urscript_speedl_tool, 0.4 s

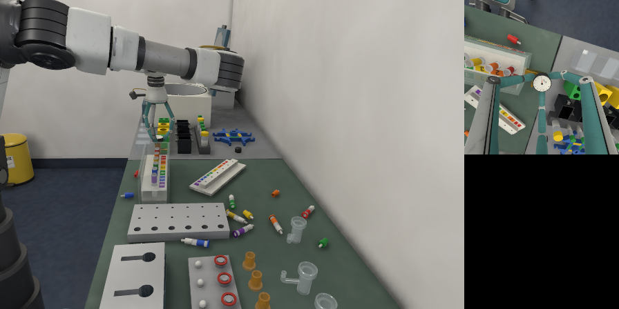R -254 433 1086, 0 100 0, 8 0 100, 35, tips 0 -23 198, 22 10 199, -22 14 199. Base. Camera 541, 3 40 91, 100 -8 0

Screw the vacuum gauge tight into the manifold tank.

speedl(in_tool([0.000, 0.000, 0.001, 0.00, 0.00, 0.00]), a=5)
rq_move(194)
set_thumb([0.000, -0.028, 0.006])
set_index([0.050, 0.009, 0.012])
set_middle([-0.037, 0.031, 0.012])
set_base([0.000, 0.000, 0.000])
